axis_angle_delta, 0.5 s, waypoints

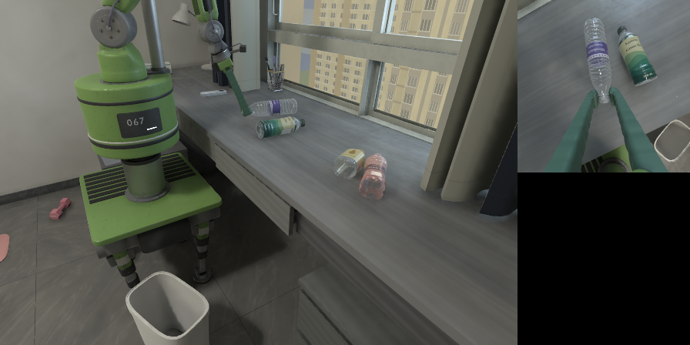R 227 412 882, 7 38 -92, 94 -33 -7, 29. Camera 1323 -187 1279, -75 45 -49, 52 85 -1

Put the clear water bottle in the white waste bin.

position: 0.3 0.6 5.5; rotation: -0.78 0.59 0.21 0.2; gripper: 0.0
